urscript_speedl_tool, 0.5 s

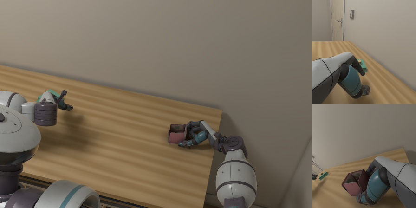R 152 1218 1086, -88 47 10, 10 -1 99, 41, tips 21 17 154, 21 102 155, 9 54 91. L -368 1157 1204, 43 72 54, 78 1 -62, 22, tips 21 -29 153, 23 -87 155, 9 -54 93. Base. Camera 2055, 2 69 73, 100 -3 0

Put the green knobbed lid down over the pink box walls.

speedl(in_tool([0.000, 0.000, 0.000, 0.00, 0.00, 0.00]), a=5) # right
rq_move(170) # right
set_thumb([0.000, 0.000, 0.000]) # right
set_index([0.000, 0.000, 0.000]) # right
set_middle([0.000, 0.000, 0.000]) # right
speedl(in_tool([-0.063, -0.196, -0.050, 0.19, 0.03, -0.23]), a=5) # left
rq_move(202) # left
set_thumb([0.000, 0.000, 0.000]) # left
set_index([-0.002, 0.000, 0.000]) # left
set_middle([0.000, 0.000, 0.000]) # left
set_base([0.000, 0.000, 0.000])
